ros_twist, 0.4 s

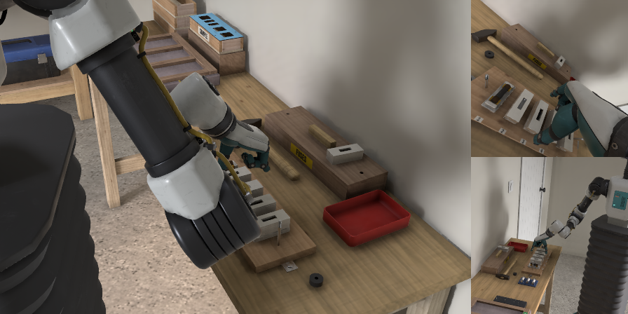R 274 -432 891, 0 0 -100, 34 -94 0, 62, tips 15 -6 124, 15 98 126, 6 44 74, -10 40 66, -22 39 59. Base. Camera -591 -311 1504, 83 -10 -55, -11 -99 1

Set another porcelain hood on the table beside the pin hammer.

twist: {linear: {x: 0.000, y: 0.003, z: -0.039}, angular: {x: 0.00, y: 0.00, z: 0.02}}
gripper: {position: 0.062}
thumb: {thumb_x: 0.000, thumb_y: 0.000, thumb_z: 0.000}
index: {index_x: 0.000, index_y: 0.000, index_z: 0.000}
middle: {middle_x: 0.000, middle_y: 0.000, middle_z: 0.000}
ring: {ring_x: 0.000, ring_y: 0.000, ring_z: 0.000}
little: {little_x: 0.000, little_y: 0.000, little_z: 0.000}
cmd_vel: {linear: {x: 0.000, y: 0.000}, angular: {z: 0.000}}
